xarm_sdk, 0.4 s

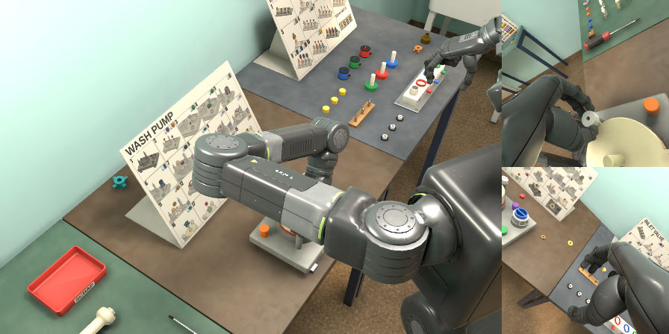R 421 -250 1144, 0 0 -100, 76 65 0, 62, tips 15 9 124, 24 85 126, 6 85 125, -10 40 66, -22 39 60. L 303 191 949, 0 0 -100, 73 -69 0, 18, tips 16 -29 124, 24 -63 125, 7 -62 126, -10 -42 56, -22 -42 51. Base. Camera -332 608 1927, 63 -28 -72, -41 -91 1
right.set_servo_cartesian([420.6, -249.5, 1143.8, 180.0, -0.2, 130.3])
right.set_gripper_position(547)
right.move_thumb(14.6, 8.5, 124.5)
right.move_index(24.1, 85.2, 125.5)
right.move_middle(6.1, 85.3, 125.3)
right.move_ring(-9.9, 40.4, 65.6)
right.move_little(-21.5, 39.4, 59.6)
left.set_servo_cartesian([303.1, 191.3, 949.0, 179.9, 0.3, 46.7])
left.set_gripper_position(163)
left.move_thumb(16.0, -28.9, 123.8)
left.move_index(24.4, -62.9, 125.3)
left.move_middle(6.6, -61.8, 125.8)
left.move_ring(-10.1, -42.3, 56.3)
left.move_little(-21.8, -41.6, 51.0)
base.move(0.0, 0.0, 0.0)

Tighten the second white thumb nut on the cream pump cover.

right.set_servo_cartesian([420.9, -249.8, 1143.0, 180.0, -0.2, 130.3])
right.move_thumb(14.7, 8.2, 124.5)
right.move_index(24.1, 85.4, 125.6)
right.move_middle(6.1, 85.5, 125.3)
right.move_ring(-9.9, 40.7, 64.9)
right.move_little(-21.5, 39.5, 59.4)
left.set_servo_cartesian([306.0, 190.0, 949.2, 179.5, 0.0, 76.7])
left.set_gripper_position(214)
left.move_thumb(16.2, -25.1, 123.7)
left.move_index(23.6, -64.9, 125.4)
left.move_middle(6.6, -64.6, 125.9)
left.move_ring(-10.1, -41.3, 56.3)
left.move_little(-21.1, -40.7, 51.4)
base.move(0.0, 0.1, 0.0)
